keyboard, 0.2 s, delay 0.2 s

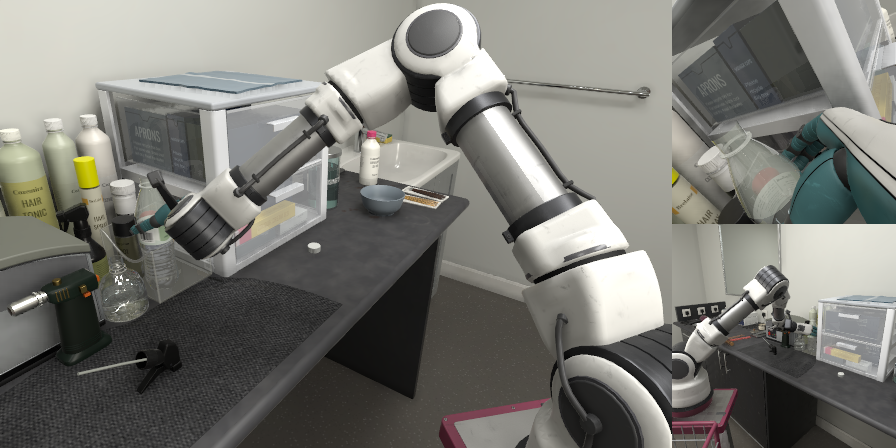R -310 335 704, -84 43 34, 37 -1 93, 74, tips 15 2 124, 21 91 125, 4 91 126, -13 92 121. Camera 479, 2 43 90, 100 -4 0

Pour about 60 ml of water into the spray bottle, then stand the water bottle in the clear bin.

> d21 r21 s14 z10
